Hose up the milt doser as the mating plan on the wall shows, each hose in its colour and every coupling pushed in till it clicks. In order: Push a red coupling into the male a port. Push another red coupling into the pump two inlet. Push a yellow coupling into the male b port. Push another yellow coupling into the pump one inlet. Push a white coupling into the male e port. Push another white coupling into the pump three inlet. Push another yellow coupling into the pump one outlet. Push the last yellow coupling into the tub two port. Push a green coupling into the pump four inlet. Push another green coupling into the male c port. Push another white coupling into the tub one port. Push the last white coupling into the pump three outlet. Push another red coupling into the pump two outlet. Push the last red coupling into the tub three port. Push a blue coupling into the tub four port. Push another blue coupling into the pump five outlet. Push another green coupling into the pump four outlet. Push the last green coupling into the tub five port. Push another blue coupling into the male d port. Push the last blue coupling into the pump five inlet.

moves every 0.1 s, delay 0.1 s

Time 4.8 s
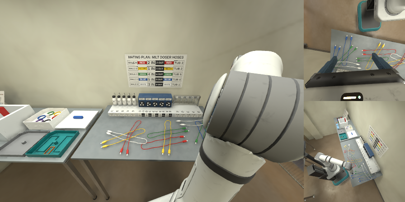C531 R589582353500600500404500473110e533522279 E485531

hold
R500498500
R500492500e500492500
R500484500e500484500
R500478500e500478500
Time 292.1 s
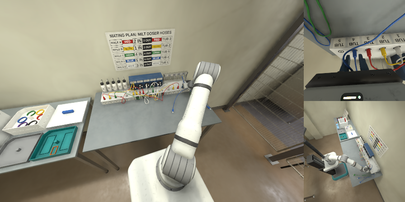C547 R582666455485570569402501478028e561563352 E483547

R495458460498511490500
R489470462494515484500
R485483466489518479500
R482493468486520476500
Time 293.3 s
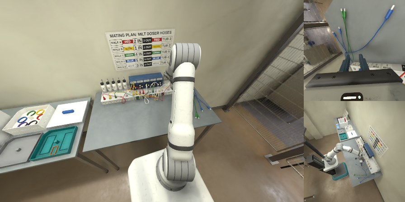C547 R566651417556582507418556510028e529544344 E483547

R482515483474513519500
R484515485476512522500
R485515486478510525500
R485518487480509527500
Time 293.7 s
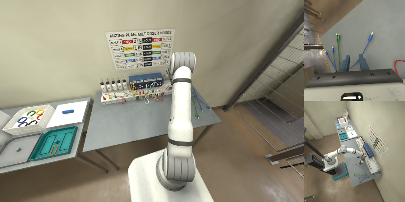C547 R558657409531586461407537508028e532556354 E483547

R485522486481508527500
R485530486483505521500
R485535487486502514500
R490532491491501508500
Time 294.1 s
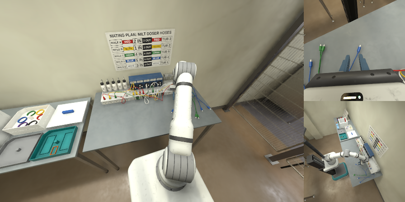C547 R551666403497577437401506512028e540571363 E483547

R495523496495500503500
R499511499
R499504499500500500500
hold
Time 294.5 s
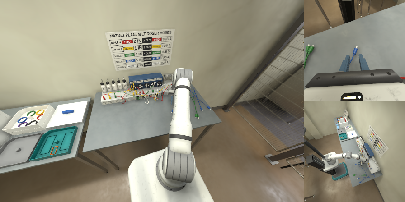C547 R549676401492571430401500512028e541581367 E483547

hold
R499501494500505500500
R498503488500510500500
R499506484500515500500
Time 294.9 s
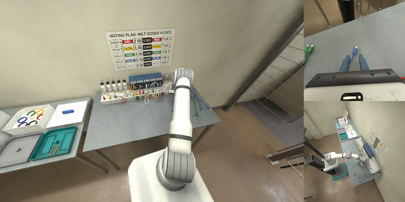C547 R549677400490571430401500515028e542580367 E483547

R498508484500518500500
R497509486500520500500
R497510490500519500500
R498514493500514500500
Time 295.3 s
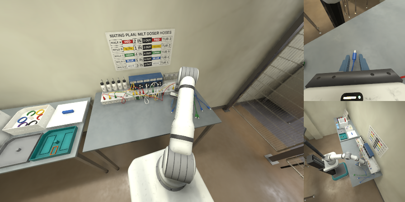C547 R547680393473571435408500538028e547576364 E483547

R499517495500508500500
R500516497
R500511499501501500472
R500506500
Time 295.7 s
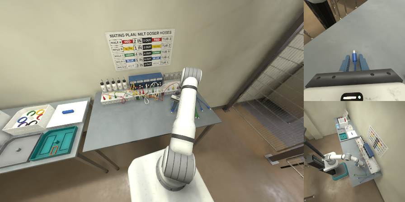C547 R547686391465571439414501551028e550578364 E483547

hold
hold
R500503499500500500500
hold
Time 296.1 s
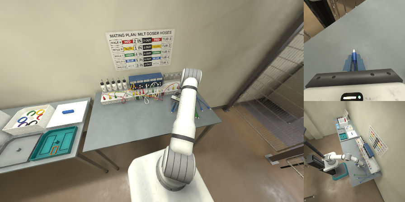C547 R547687392464571439414500551013e550579364 E483547

hold
hold
R499490500502499499500
R498476502504498498500
R497464506510495491500
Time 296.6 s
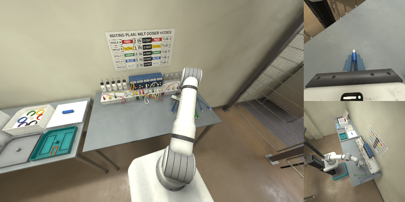C547 R547684391465572440414500551013e550577363 E483547

R495462509516490483500
R494467513520487478500
R493474515522485477500
R494479517524485479500
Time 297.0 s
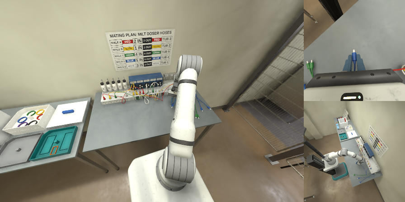C547 R545672395487587453409508541013e540558355 E483547

R493480519526484482500
R492481523528483485500
R491482527529482489500
R489484531530482494500
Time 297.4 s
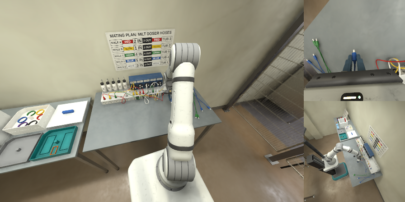C547 R542663404521598495405522523013e528542342 E483547

R488485533530481498500
R487488537529481504500
R487491538527481508500
R491495530521486508500
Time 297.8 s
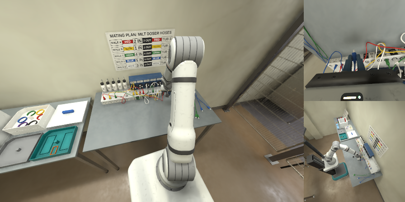C547 R537658417519592535402517507013e526535333 E483547

R492499519513491507500
R494500513508494505500
R497500514508494504500
R498499514508494503500
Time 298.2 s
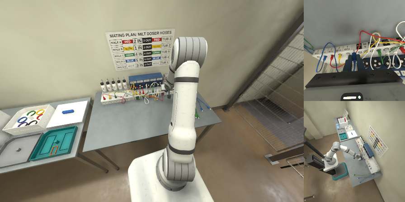C547 R533656426501582557400506493013e529536334 E483547

R498499514509495503500
R495500517509495504500
R490506533510493505500
R486512547510491504500
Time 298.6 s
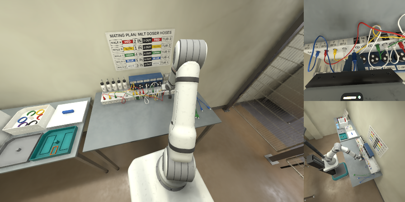C547 R532656432493576565401503487013e531538337 E483547

R488517544507493502500
R492517529504497501500
R496514513
R499512504
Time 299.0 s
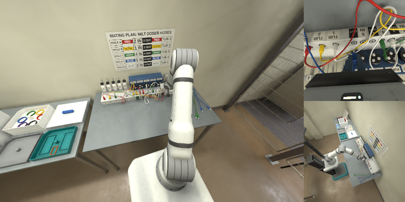C547 R526663449484568571402500478013e531549349 E483547

R500508500
R501505499
R500502499
R500501500
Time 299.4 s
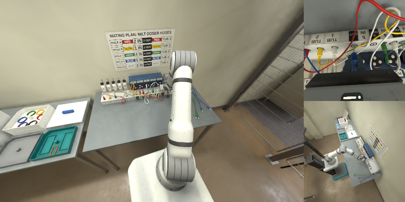C547 R526666449484568572402500478013e531552351 E483547

hold
R500500500
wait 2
R500492499
R500483499
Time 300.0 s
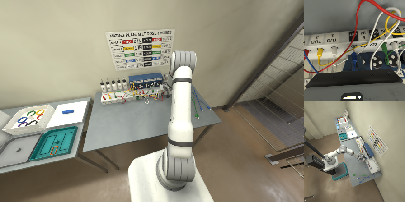C547 R526667449484568571402500478013e531552351 E483547

R500476502
R499477506
R497483512
R496492515
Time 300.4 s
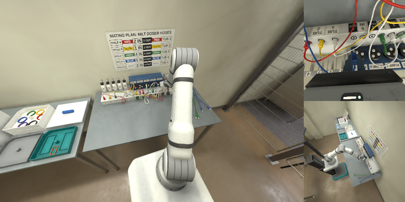C547 R526658451484568571402500478013e531548348 E483547

R497503514
R499513510
R499519504
R499520499
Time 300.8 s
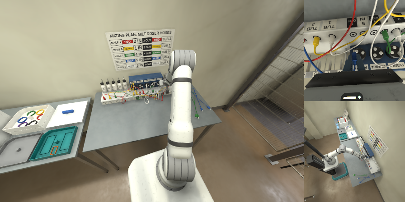C547 R525660456484568571402500478013e530551350 E483547

R499519493
R500517490
R499513488
R498509488
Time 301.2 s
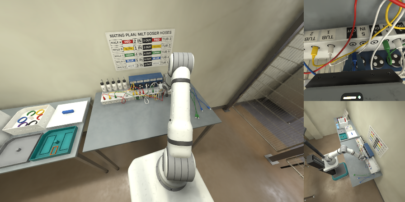C547 R525668453484568571402500478013e530554353 E483547

R498504488
R499502487
R500500487
R501500488
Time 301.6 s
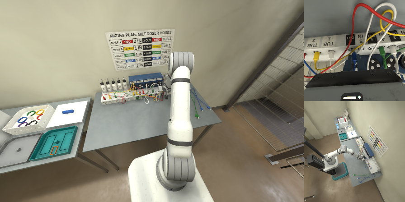C547 R524670448484568572402500478013e530554353 E483547

R501500489
R502499491
R503497499
R505496507
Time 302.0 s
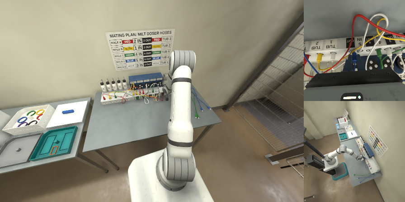C547 R525669444484568572402500478013e530552351 E483547

R505496512
R504497511
R502498508
R501499504
